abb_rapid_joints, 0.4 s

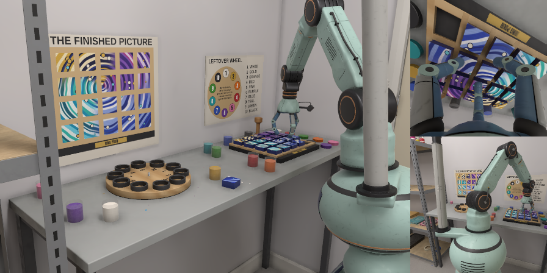R joints 48 30 102 9 42 -124, 324 -370 925, 0 0 -100, 33 94 0, 61, tips 0 -38 146, 33 19 147, -34 19 147. Torso joints 279. Base. Camera -167 1119 1297, 50 -83 -25, -85 -52 2
MoveAbsJ [47.5,30.3,102.5,8.5,42.3,-124.2], vmax, fine, tool0;
g_MoveTo 61.2;
Set_thumb [0.0,-38.4,146.1];
Set_index [33.5,19.3,146.5];
Set_middle [-33.8,19.0,146.6];
Set_torso [279.2];
Set_base [0.0,0.0,0.0];

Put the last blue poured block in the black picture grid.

MoveAbsJ [37.2,21.1,118.4,8.6,35.0,-88.6], vmax, fine, tool0;
g_MoveTo 61.4;
Set_thumb [0.0,-37.9,146.1];
Set_index [33.1,19.1,146.5];
Set_middle [-34.5,19.5,146.8];
